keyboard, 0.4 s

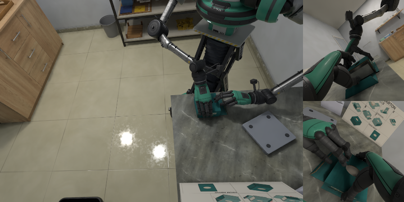R 198 799 473, 14 99 -5, 6 -6 -100, 96, tips 17 -20 118, 21 110 122, 4 106 125, -13 105 122, -29 106 101. L 267 788 480, -78 62 -3, 62 78 2, 47, tips 15 -22 124, 24 -84 125, 6 -84 125, -10 -40 66, -21 -39 60. Base. Camera 834, -10 83 54, 99 12 0

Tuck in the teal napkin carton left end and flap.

R> f1 w1 L> z23 thumb 0 10 -1
